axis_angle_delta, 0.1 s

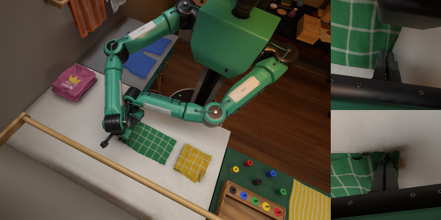R 682 -190 795, -11 2 -99, 17 -98 -4, 2. L 593 -206 795, 19 7 -98, 15 -99 -4, 3. Base. Camera 866 102 1664, -45 -21 -87, -56 83 9

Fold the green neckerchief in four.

right position: -0.1 0.7 0.9; rotation: -0.63 0.52 0.58 0.6; gripper: 0.4
left position: -0.1 0.7 0.8; rotation: -0.03 0.06 1.00 0.5; gripper: 0.4
